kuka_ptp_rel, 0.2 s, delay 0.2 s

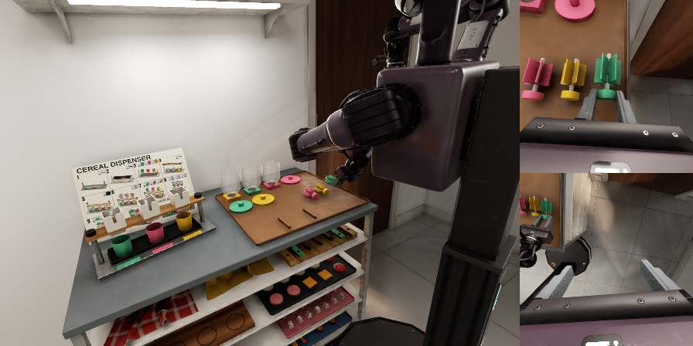R joints 7 144 -7 103 -78 52 98, 361 -470 1209, 0 0 -100, 7 -100 0, 110. L joints 66 -13 -98 77 -67 -61 -23, 438 -198 855, 62 -14 -77, -21 -98 0, 29. Torso joints 746. Base. Camera -205 737 1355, 74 -57 -36, -63 -77 -8

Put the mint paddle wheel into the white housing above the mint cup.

L: PTP_REL {A1 5.43, A2 3.93, A3 1.77, A4 5.47, A5 -6.21, A6 5.16, A7 6.00}
L: GRIP(20.5)
